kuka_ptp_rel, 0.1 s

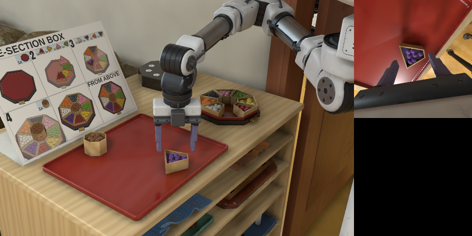R joints 30 107 -91 128 -78 79 141, 547 217 67, 1 0 -100, -69 -72 -1, 72. Torso joints 616. Base. Camera -80 922 630, 59 -66 -46, -74 -67 1

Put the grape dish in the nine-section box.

PTP_REL {A1 0.00, A2 -0.20, A3 -0.45, A4 0.14, A5 -0.46, A6 -0.26, A7 0.09}
